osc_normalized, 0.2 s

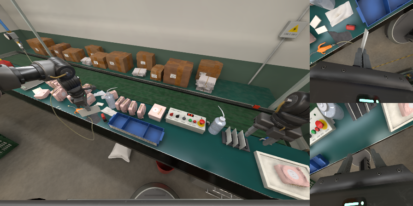R 336 -447 307, 0 0 -100, -60 -80 0, 56. L 571 431 232, 0 0 -100, -91 -42 0, 2. Base. Head 0 46. Camera 131 -1 740, 70 0 -72, 0 -100 0

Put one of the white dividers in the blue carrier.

[0.000, 0.000, 0.000, 0.000, 0.000, 0.000, -0.01, 0.046, -0.164, -0.075, 0.005, 0.001, 0.213, 1.00, 0.000, 0.000, 0.000, 0.000, 0.000]
